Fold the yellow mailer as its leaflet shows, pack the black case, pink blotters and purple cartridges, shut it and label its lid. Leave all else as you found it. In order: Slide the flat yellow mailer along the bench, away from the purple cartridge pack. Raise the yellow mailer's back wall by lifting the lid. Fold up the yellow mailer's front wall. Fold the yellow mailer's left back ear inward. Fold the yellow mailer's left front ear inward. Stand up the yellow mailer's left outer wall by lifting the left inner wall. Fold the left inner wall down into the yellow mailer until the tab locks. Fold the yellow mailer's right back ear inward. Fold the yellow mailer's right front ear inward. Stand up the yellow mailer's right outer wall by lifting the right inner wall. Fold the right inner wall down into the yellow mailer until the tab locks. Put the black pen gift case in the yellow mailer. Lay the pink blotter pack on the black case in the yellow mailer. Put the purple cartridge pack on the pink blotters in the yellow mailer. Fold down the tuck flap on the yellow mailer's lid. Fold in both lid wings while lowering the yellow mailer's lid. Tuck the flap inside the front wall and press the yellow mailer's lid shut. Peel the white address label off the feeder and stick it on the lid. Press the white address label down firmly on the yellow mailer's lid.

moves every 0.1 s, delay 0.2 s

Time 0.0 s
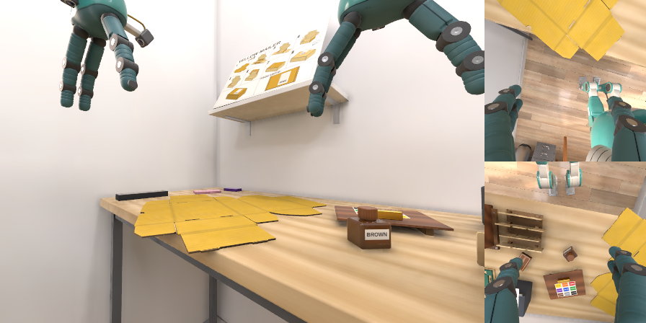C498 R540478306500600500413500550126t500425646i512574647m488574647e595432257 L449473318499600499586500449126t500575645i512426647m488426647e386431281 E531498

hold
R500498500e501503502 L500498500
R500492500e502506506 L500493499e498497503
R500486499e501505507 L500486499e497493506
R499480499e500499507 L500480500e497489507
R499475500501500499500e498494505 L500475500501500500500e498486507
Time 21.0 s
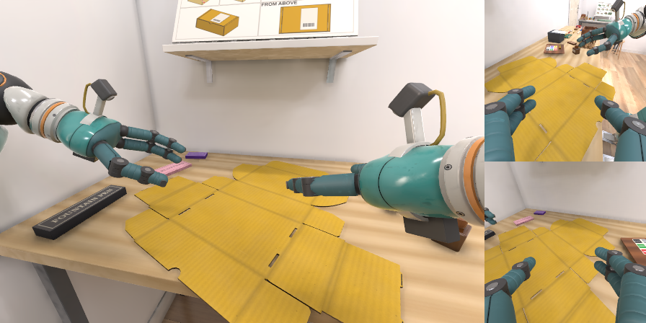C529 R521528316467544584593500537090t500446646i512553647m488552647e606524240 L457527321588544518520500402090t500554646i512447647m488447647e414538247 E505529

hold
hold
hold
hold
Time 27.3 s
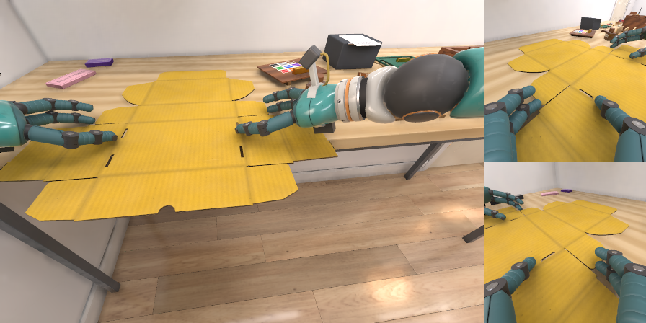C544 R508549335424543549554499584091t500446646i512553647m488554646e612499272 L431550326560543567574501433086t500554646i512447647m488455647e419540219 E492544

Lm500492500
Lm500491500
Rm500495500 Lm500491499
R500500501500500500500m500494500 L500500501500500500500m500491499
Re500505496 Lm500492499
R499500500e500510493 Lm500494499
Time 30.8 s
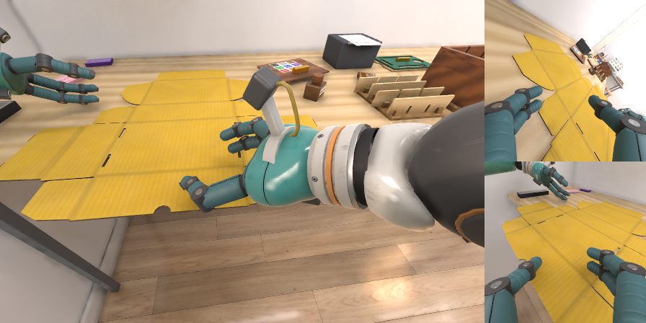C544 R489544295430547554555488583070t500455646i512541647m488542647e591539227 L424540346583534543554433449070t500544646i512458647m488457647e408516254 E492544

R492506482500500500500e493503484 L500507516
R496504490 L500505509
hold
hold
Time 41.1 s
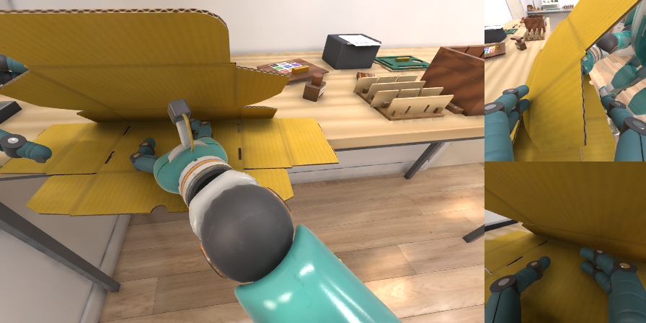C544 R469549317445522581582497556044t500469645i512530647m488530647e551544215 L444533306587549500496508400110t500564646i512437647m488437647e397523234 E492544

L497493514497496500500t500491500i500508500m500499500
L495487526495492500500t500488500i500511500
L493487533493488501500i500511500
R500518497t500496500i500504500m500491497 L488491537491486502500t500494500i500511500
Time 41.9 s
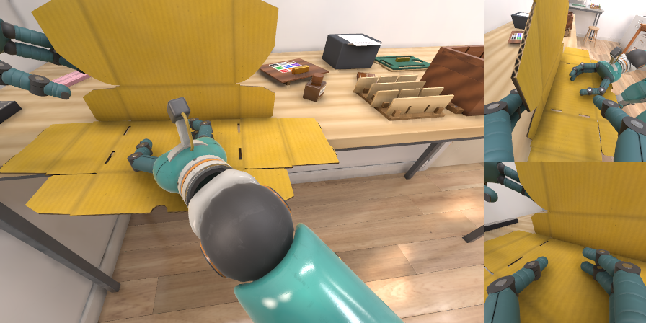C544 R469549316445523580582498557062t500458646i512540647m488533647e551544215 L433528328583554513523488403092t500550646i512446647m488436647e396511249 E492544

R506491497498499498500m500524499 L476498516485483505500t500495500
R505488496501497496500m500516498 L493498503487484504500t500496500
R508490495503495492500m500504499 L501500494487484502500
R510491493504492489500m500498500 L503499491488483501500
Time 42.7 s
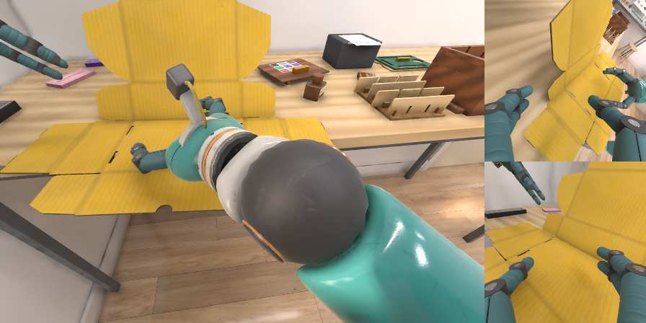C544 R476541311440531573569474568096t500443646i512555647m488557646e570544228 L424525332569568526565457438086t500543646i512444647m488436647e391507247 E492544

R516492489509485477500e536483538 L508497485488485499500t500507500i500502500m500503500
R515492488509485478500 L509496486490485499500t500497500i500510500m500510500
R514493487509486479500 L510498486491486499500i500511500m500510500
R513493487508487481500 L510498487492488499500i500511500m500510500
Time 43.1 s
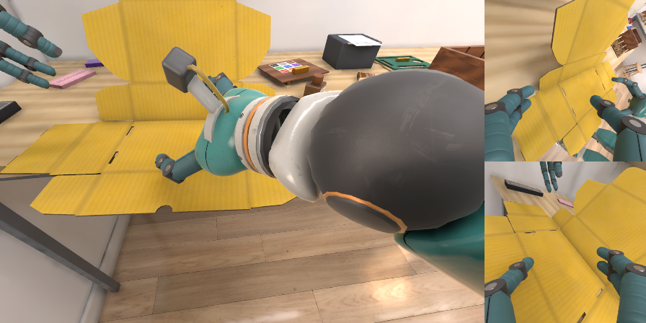C544 R482537306437542565540446574096t500443646i512556647m488557646e585537244 L427523326563572530577448462087t500548646i512447647m488441647e389511241 E492544

R512494486507488483500 L510497489493490498500i500511500m500510500
R511496486505490486500 L511498491494492499500t500498500i500512500m500510500
R508498485504494490500 L513500494496495499500t500498500i500512500m500511500
R505499485502496494500 L516502497497497499500t500496500i500512500m500511500
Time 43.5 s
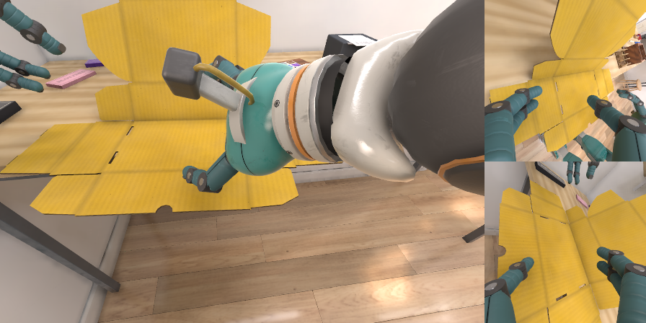C544 R488534300438551560512431571096t500443646i512556647m488557646e593530253 L431522321559574532580444480068t500542646i512461647m488454647e389513237 E492544

R503506482501498497500e505501493 L529512501t500489500i500505500m500511500
R503514480e506505484 L544522505500500500500t500488500i500506500m500512500
R502521480e506508478 L554532506t500494499i500503499m500504499
R502524484 L554536506t500489497i500512497m500510498
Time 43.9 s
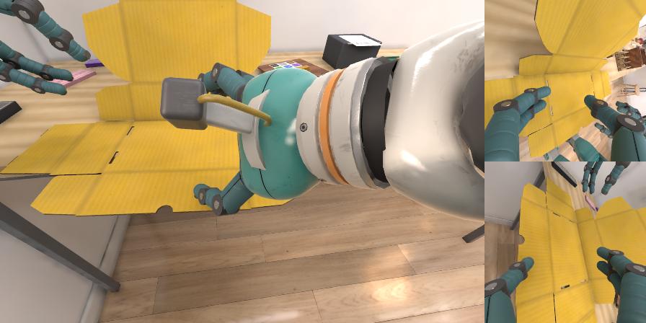C544 R490537293439553559505428570096t500443646i512556647m488557646e596530250 L443526322559574532580443484047t500533646i512471647m488466647e394517239 E492544

R501521492 L540533504t500496500i500502500m500504500
R500518498 L525529503t500495499i500503499m500504499
R499514501 L513524502t500489497i500506498m500509498
R499511503 L508521501t500501501i500497501m500501501
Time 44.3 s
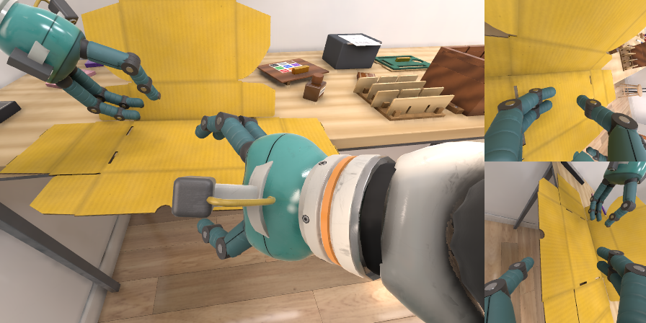C544 R490545289439553559505429570096t500443646i512556647m488557646e597533243 L461540324559574532580443484034t500526645i512477646m488473646e403524240 E492544

R500507502 L504513500m500499501
Lt500507502
hold
L500500500i500499500
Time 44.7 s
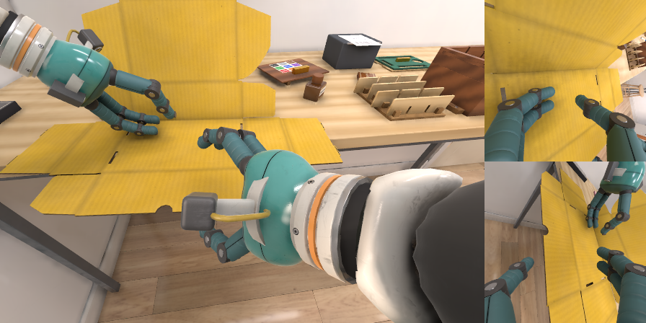C544 R490549289439553559505429570096t500443646i512556647m488557646e598533242 L463545324559574532580443484035t500526645i512475647m488474647e405526239 E492544

hold
hold
L501500500
L501500499
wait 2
L500500500
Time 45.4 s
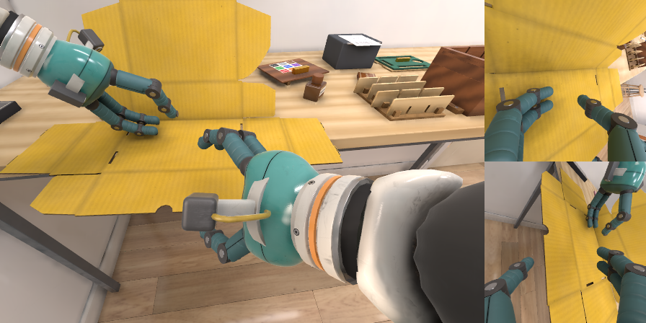C544 R490549289439553559505429570096t500443646i512556647m488557646e598533242 L463545324559574532580443484036t500527645i512474647m488474647e405526239 E492544

hold
L500501500
L500504500
L500507500
L500508500
L500508500
L501510499
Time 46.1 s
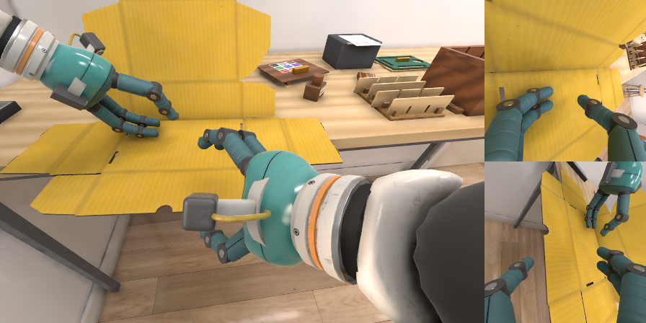C544 R490549289439553559505429570096t500443646i512556647m488557646e598533242 L463547324559574532580443484035t500527645i512474647m488475646e406526238 E492544

L502510499m500495502
L502508499499500500500m500492503
Lm500489504
Lm500487504
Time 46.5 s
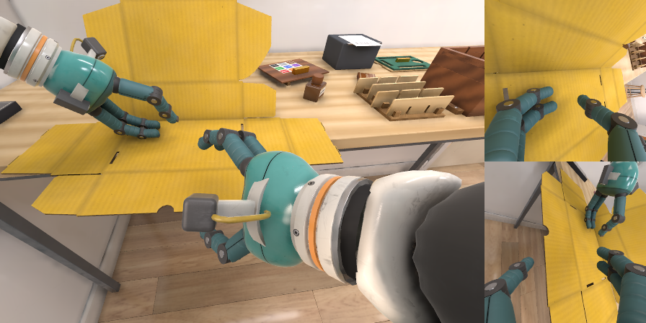C544 R490549289439553559505429570096t500443646i512556647m488557646e598533242 L463548324559574533581443483032t500527645i512474647m488482644e406526238 E492544

Lm500485505
L502508498m500484505
L502511498m500482505
L502513499m500481505
L502514499m500479505
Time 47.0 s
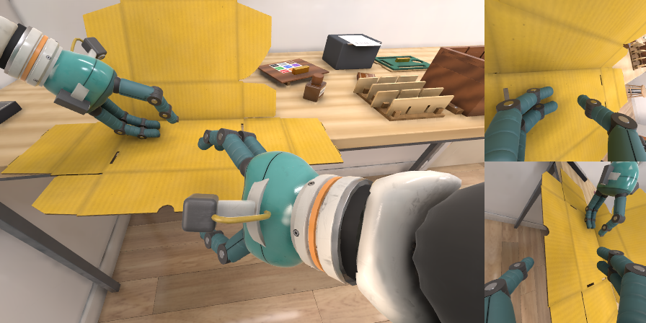C544 R490549289439553559505429570096t500443646i512556647m488557646e598533242 L463548324558574533581444483032t500527645i512474647m488482644e406526238 E492544

L503514498m500476506
Lm500473506
Lm500471506
Lm500469506
Lm500467506
R499499507501500500500 Lm500465506
R499497516503500501500 L503515498m500463506
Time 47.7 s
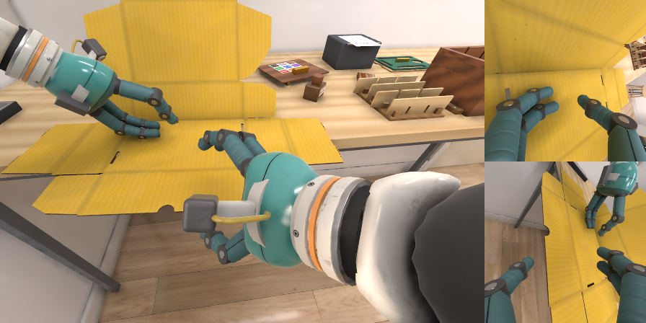C544 R490549289439553559505429570096t500443646i512556647m488557646e598533242 L463548325558574533581444483031t500527645i512474647m488483643e406526238 E492544

R498496520503501501500 Lm500462505
R499495519502501501500 Lm500461505
R498492516498501501500
R499488512493502501500e497493520 Lm500459504
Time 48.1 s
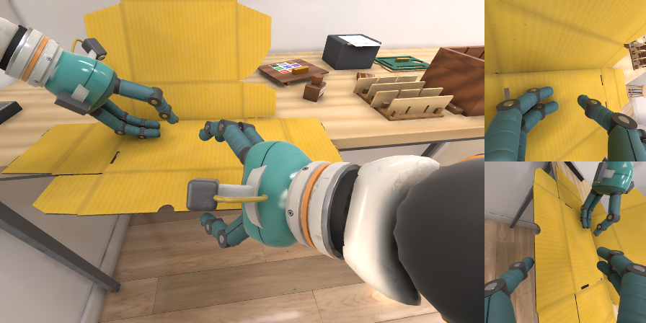C544 R489548295439550561507427568096t500443646i512556647m488557646e597532245 L463548325558574533581444483032t500527645i512474647m488482644e406526239 E492544

R499485510489502502500e496491525 Lm500459504
R498484510485502502500t500503501e495489527 Lm500458503
R498484512482502503500t500504501 L502516499m500458503
R497485514481503503500t500505501 Lm500457503
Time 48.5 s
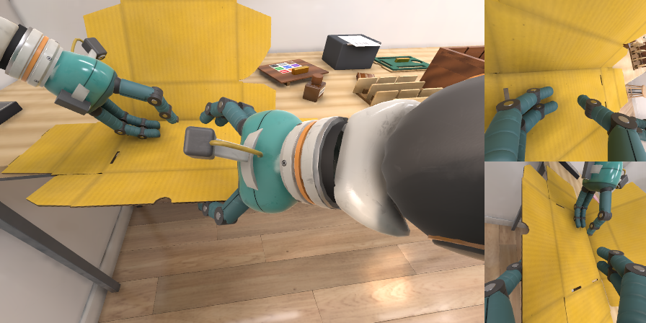C544 R489543299439556556509435576100t500440645i512556647m488557646e595529254 L463548325558574533581444483032t500527645i512474647m488481644e406526239 E492544

R497489516482503502500t500506501 L501516499m500457502
R496490518483502502500 Lm500456502
R495492519486502502500t500506501
R494493520489502502500 Lm500456502
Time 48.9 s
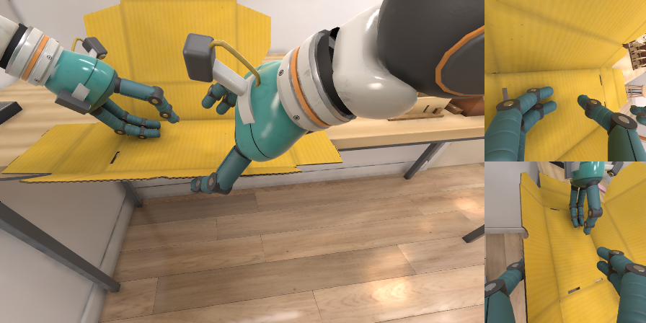C544 R488539304439567542514457589098t500441645i512556647m488557646e592524264 L463548325558574533581444483033t500527645i512474647m488480645e406526239 E492544

R494494521492502501500t500506501 Lm500456501
R494496522494501501500
R494499524496501501500t500507501 L500516499m500455501
R495501525
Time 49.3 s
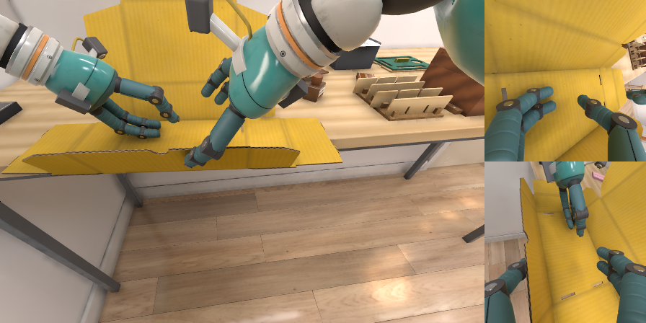C544 R486536311438572533516471594098t500441645i512556647m488557646e588521271 L463548325558574533581444483034t500527645i512474647m488479645e406526239 E492544

R496503524t500507501
R497506522
R498507518t500507500 Lm500456501
R498507514
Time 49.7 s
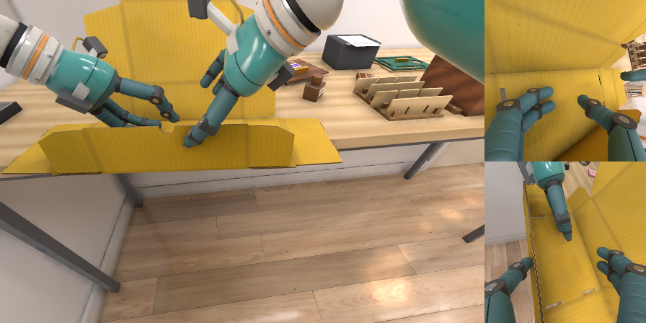C544 R485536319438572531516474595097t500442646i512556647m488557646e586519274 L463548325558574533581444483034t500527645i512474647m488478645e406526239 E492544

R498504507499501500500
R498502500497501500500 Lm500455501
R498499494495501500500t500505501
R497498489493502501500
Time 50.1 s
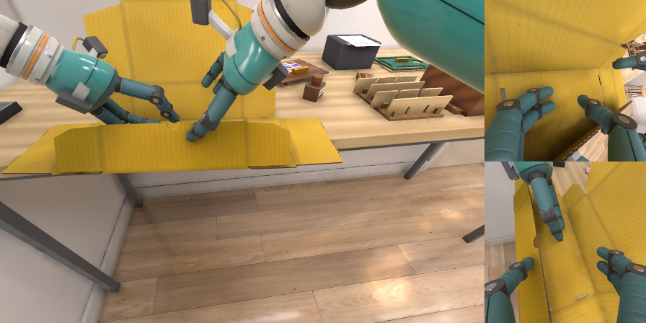C544 R484538323438572530517475595095t500444645i512556647m488557646e585518275 L463548325558574533581444483034t500527645i512474647m488478645e406526239 E492544

R496501487490502501500t500503501 Lm500455500
R496506487488502501500t500501500
R496509488486502502500e497502500
R497511489485503502500t500499500
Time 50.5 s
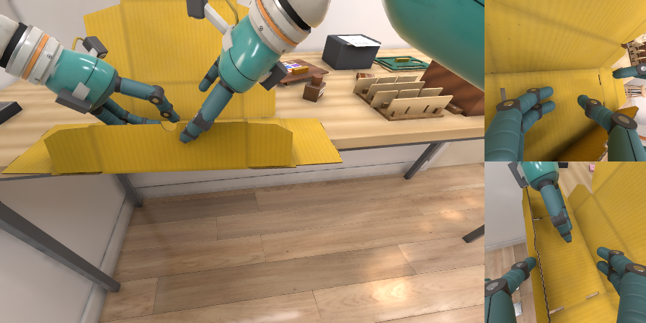C544 R483537317437575522519487597092t500447646i512556647m488557646e583519274 L463548325558574533581444483034t500527645i512474647m488477645e406526239 E492544

R498511490484503502500t500499500
R499509491484502502500t500498500
R500509493485502501500 L499516499
R500508495485502501500t500498500
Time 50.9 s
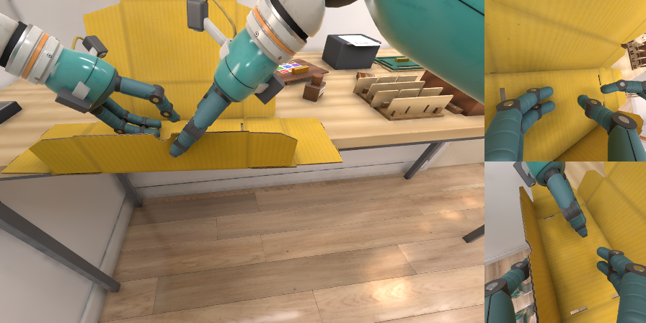C544 R482541311436576508523509597094t500445646i512556647m488557646e582521273 L464547324558574533581444483035t500527645i512474647m488477645e406526239 E492544

R500506497488501501500
hold
Rt500499500
Lm500457501
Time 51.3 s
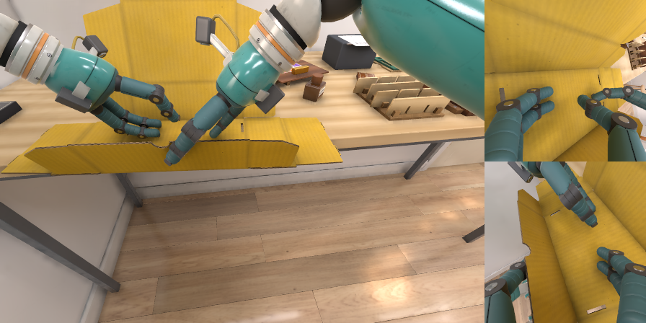C544 R483544309435576495524527593096t500443646i512556647m488557646e581521273 L464547324559574533581444483035t500527645i512474647m488476645e406526239 E492544

hold
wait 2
R499502503 Lm500458501
hold
hold
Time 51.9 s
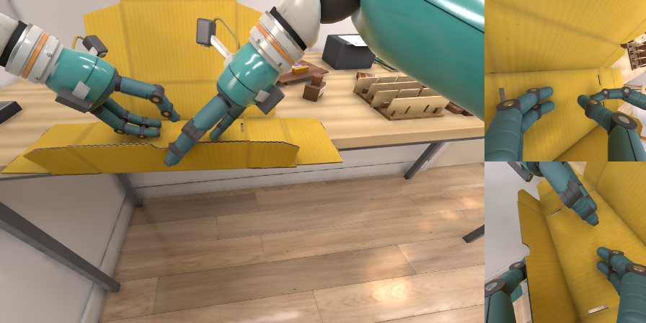C544 R483544309435576495524527593097t500443646i512556647m488557646e581521273 L464547324559574533581444483035t500527645i512474647m488476645e406526239 E492544

R499501502
Rt500501500
Lm500459501
R499504502
R499507502t500501500
R500508501 Lm500459502
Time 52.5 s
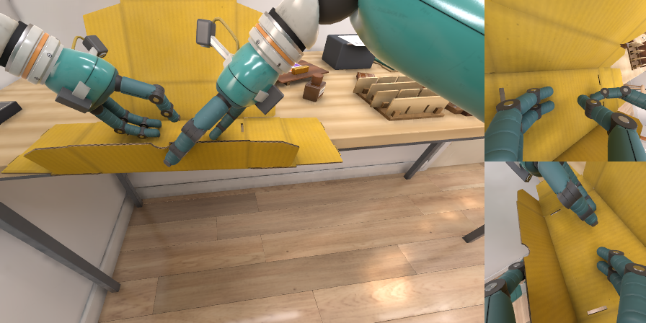C544 R482544309435576495524527593097t500442645i512556647m488557646e580521273 L464547324559574533581444483035t500527645i512474647m488476645e406526239 E492544

R500510500499500500500m500500501
R500513500t500502500 Lm500460502
R500514500
Rm500502501
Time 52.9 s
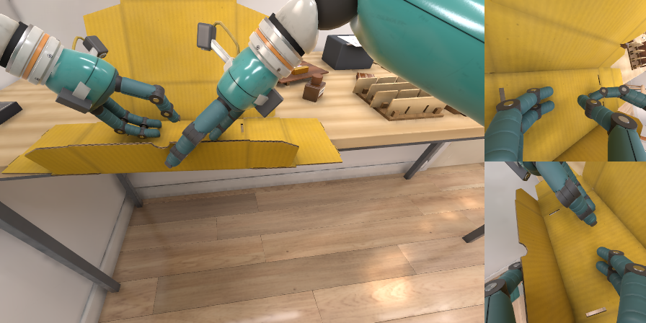C544 R482545310434575497524525594095t500443645i512556647m488554646e581522273 L464547325558574533581444483035t500527645i512474647m488476645e406526239 E492544

hold
Rm500504502
Lm500461502
R499513500m500505502
